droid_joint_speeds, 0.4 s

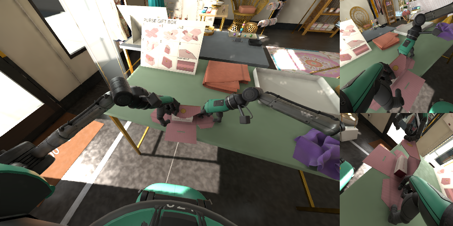R joints 65 54 -74 100 95 -52 -46, 475 -126 797, 3 1 -100, 18 98 2, 28, tips 16 17 106, 16 77 107, 6 44 74, -10 40 66, -22 39 60. L joints 32 45 -35 132 56 -71 35, 391 40 897, -20 -34 -92, -86 50 0, 18, tips 17 -24 106, 17 -69 107, 6 -44 75, -10 -40 66, -21 -39 59. Torso joints 227. Base. Camera 139 11 1270, 60 9 -79, 13 -99 -2

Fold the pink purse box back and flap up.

[0.00, 0.00, 0.00, 0.00, 0.00, 0.00, 0.00, 0.69, 0.000, 0.000, 0.000, 0.000, 0.000, 0.000, 0.000, 0.000, 0.000, 0.000, 0.000, 0.000, 0.000, 0.000, 0.000, 0.06, -0.03, -0.01, -0.03, -0.02, -0.03, 0.01, 0.79, -0.001, 0.007, -0.001, -0.001, -0.011, -0.002, 0.000, 0.000, 0.000, 0.000, 0.000, 0.000, 0.000, 0.000, 0.000, 0.000, 0.000, 0.000, 0.000]
